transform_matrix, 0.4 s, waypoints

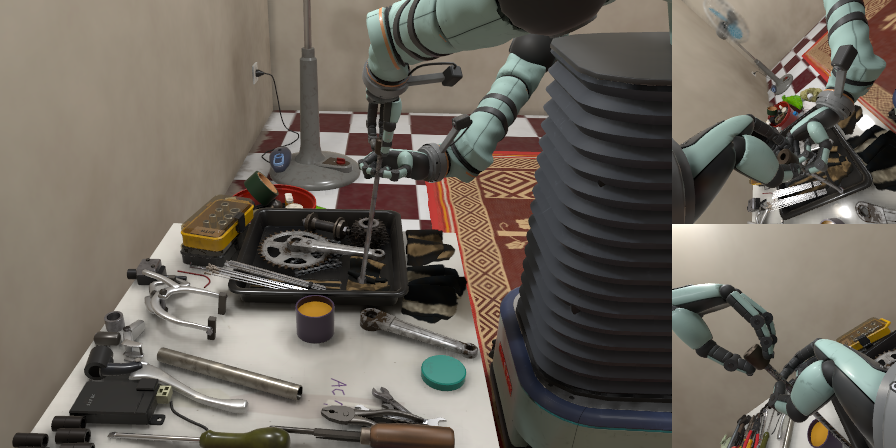R 492 80 604, 37 93 0, 93 -37 0, 0, tips 15 29 91, 16 44 91, 5 37 53. L 481 70 649, 0 2 -100, -27 96 2, 13, tips 13 -25 104, 18 -51 105, 4 -51 105. Camera 483 937 969, 7 -88 -46, -100 -8 0
right matrix: -0.001 0.927 0.374 0.492 0.000 -0.374 0.927 0.080 1.000 0.001 0.000 0.604; gripper: 0.000; thumb: 0.015 0.029 0.091; index: 0.016 0.044 0.091; middle: 0.005 0.037 0.053
left matrix: -0.964 -0.266 0.002 0.481 -0.266 0.964 0.020 0.070 -0.007 0.019 -1.000 0.649; gripper: 0.013; thumb: 0.013 -0.025 0.104; index: 0.018 -0.051 0.105; middle: 0.004 -0.051 0.105

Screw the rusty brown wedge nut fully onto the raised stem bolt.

right matrix: 0.000 0.928 0.374 0.492 0.001 -0.374 0.928 0.080 1.000 0.001 -0.001 0.605; thumb: 0.016 0.038 0.087; index: 0.018 0.035 0.086; middle: 0.005 0.038 0.053
left matrix: -0.844 0.537 -0.004 0.482 0.537 0.844 0.004 0.071 0.006 0.001 -1.000 0.650; gripper: 0.000; thumb: 0.014 -0.040 0.099; index: 0.017 -0.041 0.101; middle: 0.003 -0.046 0.103
